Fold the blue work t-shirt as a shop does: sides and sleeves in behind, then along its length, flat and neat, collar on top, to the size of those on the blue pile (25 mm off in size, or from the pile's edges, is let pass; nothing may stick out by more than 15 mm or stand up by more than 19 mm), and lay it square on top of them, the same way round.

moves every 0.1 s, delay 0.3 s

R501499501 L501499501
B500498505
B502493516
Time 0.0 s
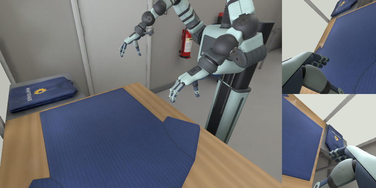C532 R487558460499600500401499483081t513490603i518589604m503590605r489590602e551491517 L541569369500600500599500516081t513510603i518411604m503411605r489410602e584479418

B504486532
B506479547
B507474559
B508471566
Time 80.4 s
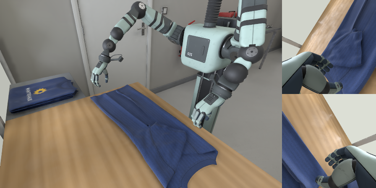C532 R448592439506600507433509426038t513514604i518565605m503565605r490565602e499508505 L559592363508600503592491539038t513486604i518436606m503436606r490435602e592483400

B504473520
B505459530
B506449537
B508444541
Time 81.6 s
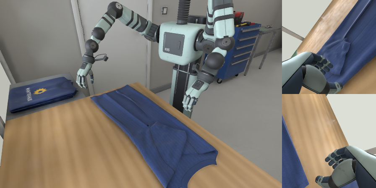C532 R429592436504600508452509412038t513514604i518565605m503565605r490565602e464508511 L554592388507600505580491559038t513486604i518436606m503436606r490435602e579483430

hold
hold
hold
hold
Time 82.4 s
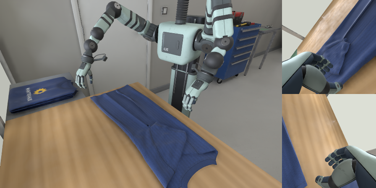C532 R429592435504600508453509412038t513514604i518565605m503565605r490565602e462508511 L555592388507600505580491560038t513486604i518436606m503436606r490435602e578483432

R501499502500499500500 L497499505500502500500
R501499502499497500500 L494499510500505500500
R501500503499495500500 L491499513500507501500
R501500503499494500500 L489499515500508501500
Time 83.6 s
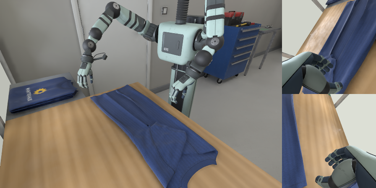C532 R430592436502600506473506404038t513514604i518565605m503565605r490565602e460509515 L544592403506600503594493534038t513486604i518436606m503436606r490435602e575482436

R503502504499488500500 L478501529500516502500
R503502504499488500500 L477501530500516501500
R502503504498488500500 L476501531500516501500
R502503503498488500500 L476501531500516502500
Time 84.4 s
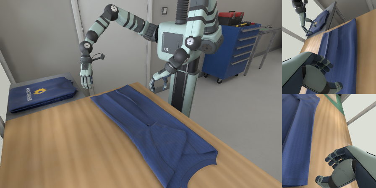C532 R431594439500600503508503400038t513514604i518565605m503565605r490565602e457512518 L523594428503600501599497489038t513486604i518436606m503436606r490435602e565483443

R503504503499488500500 L475502531500516502500e493506495
R503505502498488499500 L476502531500516502500e491508495
R503505502498488499500 L476502530500515502500e491509493
R503505503499489500500 L476503530501515501500e487511496
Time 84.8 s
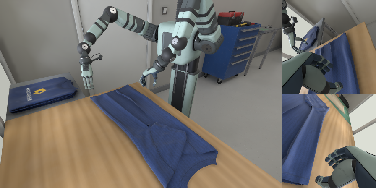C532 R432596440500600502526502403038t513514604i518565605m503565605r490565602e456514518 L512595442502600500593498464038t513486604i518436606m503436606r490435602e560485445

R503506503499489500500 L476506529501514501500e484515494
R503507502499489499500 L477509528501513502500e483518491
R502509502499490499500 L478512526501512502500e483521489
R503510501499490499500 L479515525501511502500e483524486
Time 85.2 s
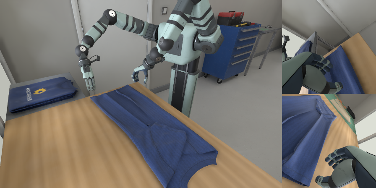C532 R433599441500600499543499410038t513514604i518565605m503565605r490565602e454518517 L501596455500600500583500444038t513486604i518436606m503436606r490435602e556489444

R503511502499491500500 L480515523501510501500e483526486
R502511502499492500500 L481515522501510501500e483527490
R502510502499493499500 L484515520501509501500e484527493
R503509502499493499500 L485513518501508502500e486526493
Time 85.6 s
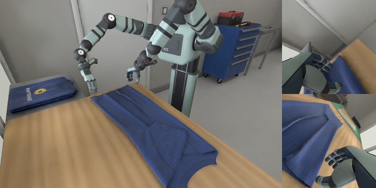C532 R433603442502600498556497418038t513514604i518565605m503565605r490565602e453523515 L490602467498600502571503430038t513486604i518436606m503436606r490435602e549497440

R503507501499494500500 L487511516501507502500e488524494
R502506501500495500500 L489510514501506501500e490522495
R502504501500496500500 L493506509500504500500e493516496
Le497507498
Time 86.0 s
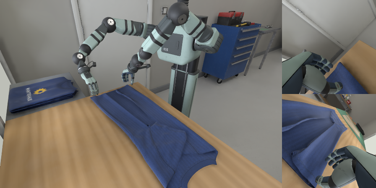C532 R433608443503600497565496424038t513514604i518565605m503565605r490565602e453529513 L482608475497600504561505421038t513486604i518436606m503436606r490435602e542508436

R502499500
L502499500
hold
hold
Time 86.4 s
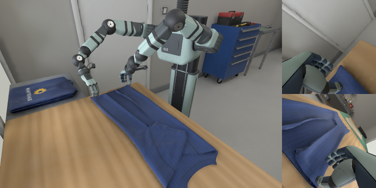C532 R433610443503600497568496427038t513514604i518565605m503565605r490565602e453531512 L479611478497600505557505418038t513486604i518436606m503436606r490435602e540514435

hold
L502499499
L502499499
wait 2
R502500499 L501501499
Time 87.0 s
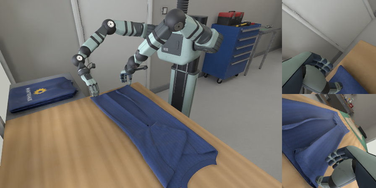C532 R433610443503600497568496427038t513514604i518565605m503565605r490565602e453531511 L480611478497600505557505418038t513486604i518436606m503436606r490435602e540514435

R503501498 L502503498
R505504497 L502505497
R506506496 L502506496
R505507496 L502508496
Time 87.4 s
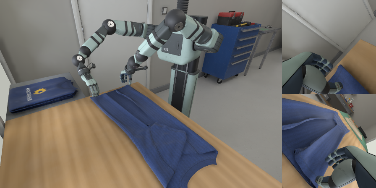C532 R434610442503600497568496427038t513514604i518565605m503565605r490565602e453531511 L480611478497600505557505418038t513486604i518436606m503436606r490435602e540514435

R504508497 L503510497
R503510498 L502511499
R502511500 L501511500
R501509501 L501510500
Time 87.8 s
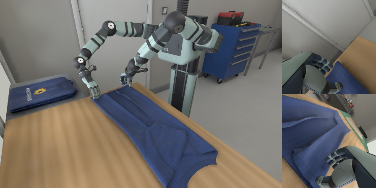C532 R435613441503600497568496427038t513514604i518565605m503565605r490565602e453533510 L480614476497600505557506418038t513486604i518436606m503436606r490435602e539516434

R502508501 L501508500
R502506500 L502506500
R502504500 L502505500e500509494
Le500509494
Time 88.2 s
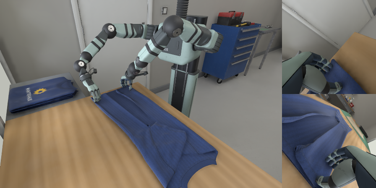C532 R435618440503600497568496427038t513514604i518565605m503565605r490565602e453537509 L480619476497600505557506418038t513486604i518436606m503436606r490435602e538520434

Lt500499500
Lm501499499
Li500499499
Rt500502500i500498500m500499500r500498500 Lt500498501i500503500m500502500r500502500
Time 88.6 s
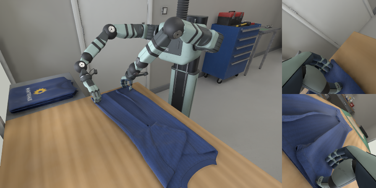C532 R435619440502600497568496427038t513514604i518565605m503564605r490565602e453538508 L480620476497600504557506418038t513487604i518436606m503436606r490435602e538521432

Rt500505500i500495500m500495500r500495500 L502504499t500495501i500505500m500504501r500505500
R502503500 Lt500495500r500505500
R502503499i500495500m500496500r500495500 L502505499t500495500i500506500m500505500r500505500
Rt500504500i500495500m500495500r500495500 L502505499t500495500i500506500m500506500r500505500
R503503500i500495500r500495500 L503505499t500495500i500506500m500506500r500505500
R503503500t500504500i500494500m500495500r500495500 L503505499t500494500i500506500m500505500r500505500
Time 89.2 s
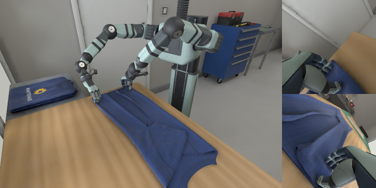C532 R435619440502600497568496427033t513515604i518561605m503561605r490561602e453538508 L480619476497600504557505418034t513486605i517440606m504438606r490439602e538521432

R502503500t500505500i500494500m500495500r500495500 L502504499t500494500i500506500m500506500r500505500
R502503499i500494500m500495500r500495500 L502504499t500494500i500507500m500506500r500505500
Rt500506500i500493500m500495500r500495500 L502505499t500493500i500507500m500506500r500505500
R503503500501500500500t500506500i500493499m500495500r500495500 L502505499t500492499i500507499m500506499r500505500
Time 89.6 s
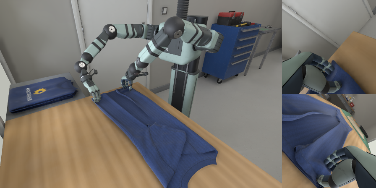C532 R436619439502600497568496427027t513517604i518556606m503556605r490555602e453538507 L481619475497600504557505418026t513484605i518446606m504444606r490445602e538521432

Rt500506500i500492499m500495500r500495500 L502504499t500497499i500508499m500506499r500505500
R502504500t500507500i499492499m500495500r500495500 L503504499i500507499m500506500r500505500
Rt500507500m500495500r500495500 Li500506499m500505500r500505500
Rt500508500i500493499m500495500r500495500 Li500505498m500505500r500506500
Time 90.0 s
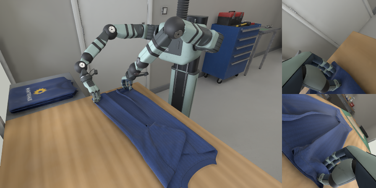C532 R436618439502600497568496427018t513520605i518550606m503551605r490549602e454538507 L481619475497600504557505418016t513480605i518453606m504451606r490451602e538521432

Rt500509499i500493498m500494499r500495500 Lm500506500r500506500
Rt500504499i500493498m500494499r500495500 L502504499t500497500m500502499
Rm500494499 Lt501484497i499505498m500504498
Rt500512497i499496498m500498499 Lt503472491i498510495m501507496
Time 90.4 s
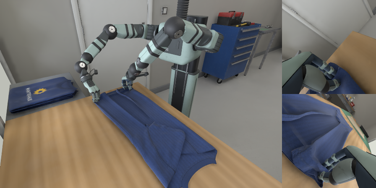C532 R436618438502600497568496427009t513524606i518545606m503546606r490543602e454538507 L481620475496600504557506418008t512479604i518461604m504457606r490457603e538521432

Rt502525492i498489495m501496497 Lt504465485i498515491m501509495
Rt504536484i498483492m501493495
Rt505538481i498481490m501491495 Lt504468485m500506497
Lt505468485m501507497
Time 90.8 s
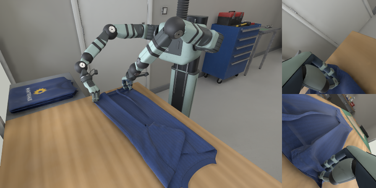C532 R437618438502600497568497427004t513524605i518541605m503541605r489539602e454538507 L481620474497600504557505418000t513476604i517465603m504462604r490461603e538521431

Rt505537481m502491495
Rt505537481i498479489m503490495 Lm501508496
Lt505468484
hold
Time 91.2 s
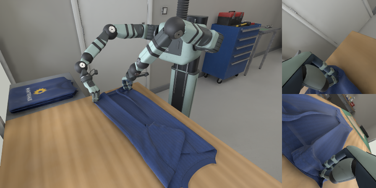C532 R436618438502600497568496427001t513528605i518542605m502541605r489539602e454538507 L481620474497600504557505418000t512472604i517464603m504464604r490461603e538521431

hold
R502501501 L501500500499500499500
R502498500501500500500 L502497499
R502494499501500501500 L502494499499500499500
R503491498 L503491498499500499500
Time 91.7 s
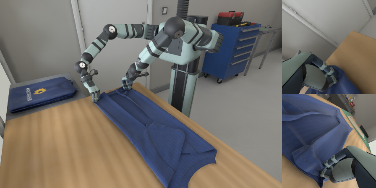C532 R437618438502600497568496427001t513528605i517542606m501541605r489539602e454538507 L481620474497600504557505418000t512472604i517463604m503464604r490461603e538521431

R504488498501500501500m503489494 L503489498498500499500
R504489499501500501500 L503489499498500499500
R503490499501500501500 L503491499
R502493498501500501500t505537481 L502493499499500499500
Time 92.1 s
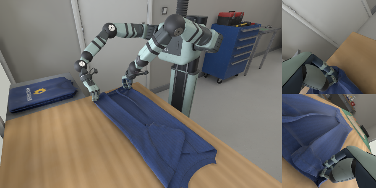C532 R437616438502600498568498427001t513528605i517542606m501541605r489538602e454536506 L482617473499600502558502418000t512471604i517463604m503464604r490461603e539518432

R502496499 L501495499
R502498500
hold
hold
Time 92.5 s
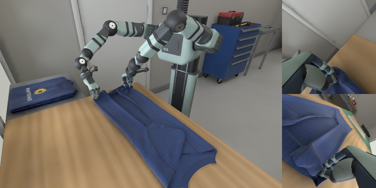C532 R437613437500600500568500427001t513529605i517543606m503542606r489538602e455532506 L482614473500600500558500418000t512471604i517463604m503464604r490461603e540515433

hold
hold
R502499500
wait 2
R502497500 L502497500
R502494500 L502495500
R503493500 L502494499
R503493500 L502493499
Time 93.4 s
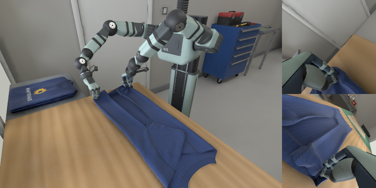C532 R438613437500600500568500427001t513529605i517543606m503542606r489538602e455532506 L482614473500600500558500418000t512471604i517463604m503464604r490461602e540514434

R502492499 L502492499
R502491498500501500500 L503491498
R503490497 L504490498
R504489497 L504489497
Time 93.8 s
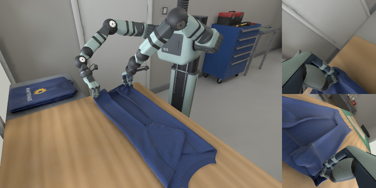C532 R438610437500600500568500427001t513529605i517543606m503542606r489538602e455530506 L482611472500600500557500418000t512471604i517463604m503464604r490461603e541512434

R505487497 L504488496
R506486496500501501500 L505487495
R506486495 L506486495
R506485494500501500500 L506485494
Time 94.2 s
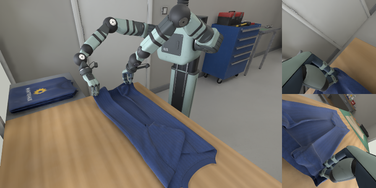C532 R439606435500600500568500426001t513529605i517543606m503542606r489538602e456528506 L483607471500600500558500418000t512471604i517463604m503464604r490461603e543509433

R507484493 L507484493
R508483492500501500500 L508483492
R509481490500502500500 L509481490
R509480489 L510480489
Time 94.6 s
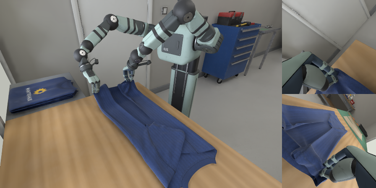C532 R441600433500600500567500426001t513529605i517543606m503542606r489538602e457524506 L485601468500600500558500418000t512471604i517463604m503464604r490461603e547505432

R510479488500502500500 L511480487
R511479487 L512479486500501500500
R512478486500502500500 L513478485
R513477484500503501500 L514477483
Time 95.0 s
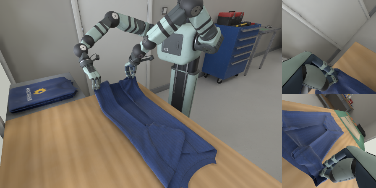C532 R444592428500600500565500424001t513529605i517543606m503542606r489538602e459520505 L489593464500600500557500418000t512471604i517463604m503464604r490461603e553499431

R515476483500503501500 L515477482
R516476481500503500500 L516477481
R516477480500503500500 L517477479
R517478479500503500500 L518478477
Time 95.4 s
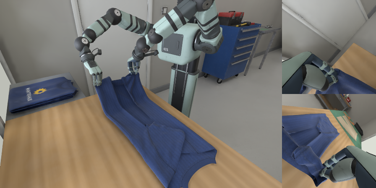C532 R449582422500600500562500422001t513529605i517543606m503542606r489538602e463516502 L494583457500600500557500418000t512471604i517463604m503464604r490461603e562493429

R519478477500503500500 L519478476
R520478475499503500500 L521479474
R521480474500504500500 L522480473
R521482473500504500500 L523482472501501500500
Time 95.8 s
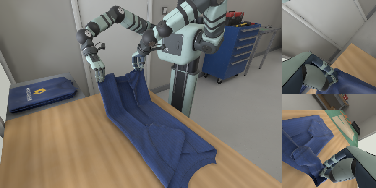C532 R456573412500600500559500419001t513529605i518543606m503542606r489538602e468513498 L501574447500600500557500418000t512471604i517463604m503464604r490461603e573489427

R523484472500504501500 L523484470
R522487472500505501500 L523487469
R520491475499504500500 L521491474
R517495480499503500500 L518494479
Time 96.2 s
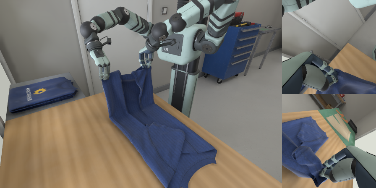C532 R465564400500600500554500416001t513529605i518543606m503542606r489538602e475514489 L510565435500600500556500417000t512471604i517463604m503464604r490461602e585486424

R514496483499503500500 L515495481
R511496489e522539475 L510497487
R506498497500501500500e514528486 L505499495
Le500503497
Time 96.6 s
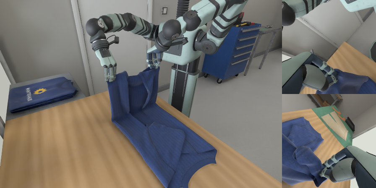C532 R473561389500600500549500413001t513529605i518543606m503542606r489538602e484521479 L519562423500600501556501417000t512471604i517463604m503464604r490461602e593486423

L499499503
R500499505
hold
hold
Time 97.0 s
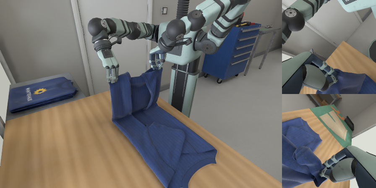C532 R475560386500600500548500412001t513529605i518543606m503542606r489538602e490531473 L521562420500600500556500417000t512471604i517463604m503464604r490461603e596487422

hold
R500500505 L499500502
L499499503
R500499505
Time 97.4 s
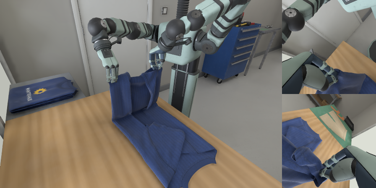C532 R475560386500600500548500412001t513529605i518543606m503542606r489538602e490531473 L521561420500600500556500417000t512471604i517463604m503464604r490461603e596487422

hold
hold
R501500504
hold
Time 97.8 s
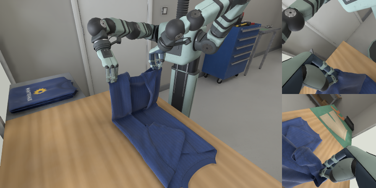C532 R474560387500600500548500412001t513529605i518543606m503542606r489538602e490531473 L520561420500600500556500417000t512471604i517463604m503464604r490461602e595487422

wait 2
L500500502
R501499505500500500500e496495502
Re494490506 L500499503 B501501500
R500499506 L499499504 B501502500
R499500507 L499499504 B501503500
R500500508 L499500505 B501503500
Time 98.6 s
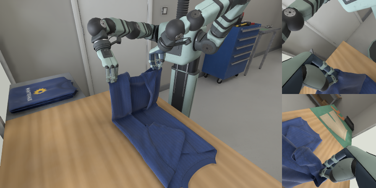C532 R474560387500600500548500412001t513529605i518543606m503542606r489538602e489529474 L520562420500600500556500417000t512471604i517463604m503464604r490461603e595487422

R500499508 L499499506 B502504500
R499499508 L498499507 B503505500
R498500508 L497499507 B503506500
R498500509 L497499507 B503506501
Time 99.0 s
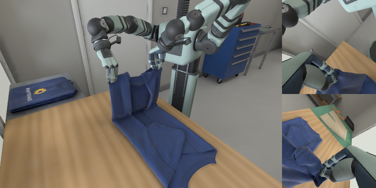C532 R474560387500600500548500412001t513529605i518543606m503542606r489538602e486522477 L520562421500600500556500417000t512471604i517463604m503464604r490461603e596486421

R497499510 L498499508 B503506501
R497499511 L498499510 B504507500
R497499512 L497499511 B504508500
R497499511 L496500510 B504509500
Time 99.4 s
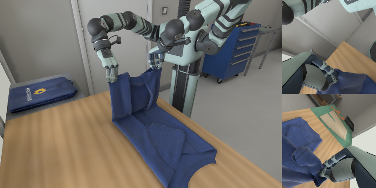C532 R474560387500600500548500412001t513529605i518543606m503542606r489538602e485518477 L520562420500600500556500417000t512471604i517463604m503464604r490461603e596486419

R496500511 L496500510 B504509500
R496499512 L496499512 B505510500
R496499514 L496499513 B505510501
R496499514 L496499513 B506511501
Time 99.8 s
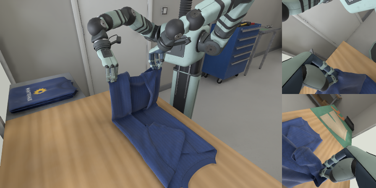C532 R474560388500600500548500412001t513529605i518543606m503542606r489538602e484513478 L520562421500600500556500417000t512471604i517463604m503464604r490461603e596486416

R495499514 L495499513 B506511501
R495499514 L495499513 B506512500
R495500515500501500500 L495500514500501500500 B506512500
R495499516 L495499515 B506513501
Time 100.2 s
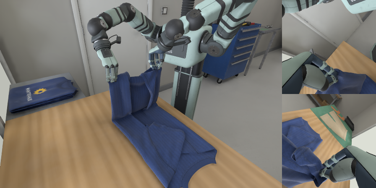C532 R474560388500600500548500413001t513529605i518543606m503542606r489538602e483509478 L520562421500600500556500417000t512471604i517463604m503464604r490461603e597485413

R495499516 L495499515 B506513501
R495499516 L495500516 B507514500
R495499516e492497512 L495500516 B507514500
R494499516 L494499515 B507514501
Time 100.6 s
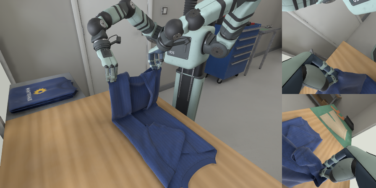C532 R474560388500600500548500412001t513529605i518543606m503542606r489538602e483504477 L520561421500600500556500417000t512471604i517463604m503464604r490461603e597484409

R495499517 L494499516 B507514501
R494499518 L494499517 B507515501
R494499517 L494500517 B507515501
R495499517 L494500517 B508515500
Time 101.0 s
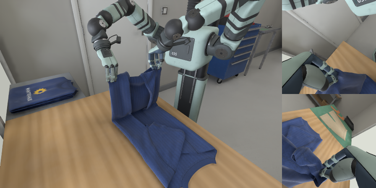C532 R474560388500600500548500412001t513529605i518543606m503542606r489538602e483502477 L520562421500600500556500417000t512471604i517463604m503464604r490461603e597483404

R494499517 L495499517 B508515500
R493500518 L494499517 B508516501
R494499518 L494500517 B508516501
R495499518 L495499517 B508515501
